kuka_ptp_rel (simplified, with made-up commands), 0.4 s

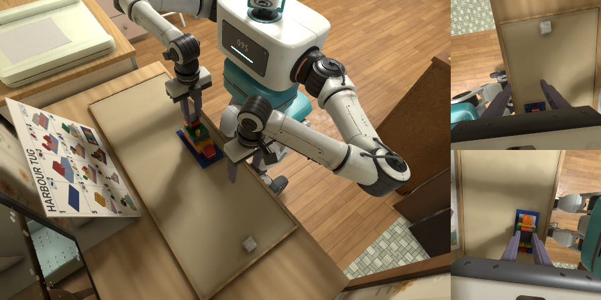R joints 108 15 -91 108 -73 88 7, 349 -5 143, 1 0 -100, -100 8 -1, 31. L joints 93 64 -76 127 -79 102 -30, 349 255 134, 0 0 -100, 100 -8 0, 80. Torso joints 269. Base. Camera 638 489 816, -36 -40 -84, -77 64 2

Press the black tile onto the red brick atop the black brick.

R: PTP_REL {A1 -1.15, A2 0.05, A3 -1.02, A4 0.38, A5 -1.38, A6 -0.97, A7 0.08}
R: GRIP(0.0)
L: PTP_REL {A1 -0.03, A2 -0.10, A3 -0.04, A4 -0.26, A5 -0.03, A6 0.02, A7 -0.15}
